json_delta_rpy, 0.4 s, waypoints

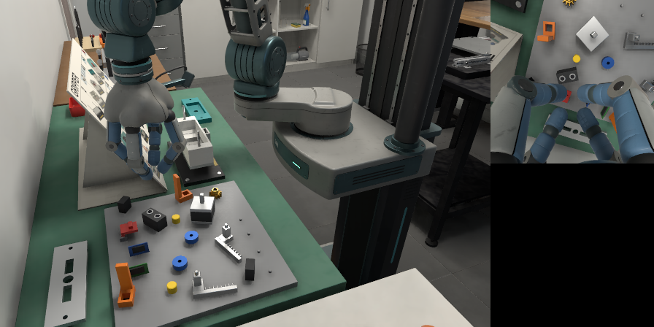R 502 146 1005, -1 0 -100, 42 91 -1, 25, tips 0 -22 156, 22 0 156, 0 22 156, -21 0 156. Base. Camera 545 741 1359, -30 -80 -53, -93 36 -1

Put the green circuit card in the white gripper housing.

{"arm": {"position": {"x": 47.9, "y": 90.8, "z": -31.2}, "rotation": {"roll": 0.2, "pitch": -0.4, "yaw": 7.8}, "grip": 0.02, "thumb": {"thumb_x": 0.0, "thumb_y": 6.2, "thumb_z": -2.3}, "index": {"index_x": -10.5, "index_y": 0.0, "index_z": -4.2}, "middle": {"middle_x": 0.0, "middle_y": -10.5, "middle_z": -4.2}, "ring": {"ring_x": 10.3, "ring_y": 0.0, "ring_z": -4.2}}, "base": {"forward": 0.1, "left": 0.0, "turn_left": 0.0}}
